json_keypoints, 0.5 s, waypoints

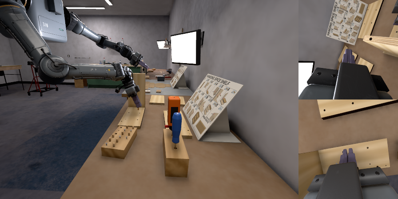R 541 -12 942, 42 -4 -91, -7 -100 1, 6. L 584 194 1157, 77 -42 -49, -57 -10 -81, 0. Base. Camera 596 -861 1227, 1 96 -28, 100 -1 2
{"right": {"points": [491.3, -7.1, 1050.8, 542.2, 1.3, 941.6, 540.4, -24.6, 941.9]}, "left": {"points": [492.1, 243.6, 1215.7, 578.3, 192.7, 1148.8, 589.8, 194.8, 1165.1]}, "base": [0.0, 0.0, 0.000]}

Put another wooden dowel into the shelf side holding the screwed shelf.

{"right": {"points": [498.9, 17.2, 1030.6, 550.0, 24.3, 921.8, 548.9, 4.3, 921.8]}, "left": {"points": [492.5, 243.0, 1216.1, 578.8, 191.8, 1149.4, 590.3, 194.0, 1165.6]}, "base": [0.1, 0.2, 0.000]}
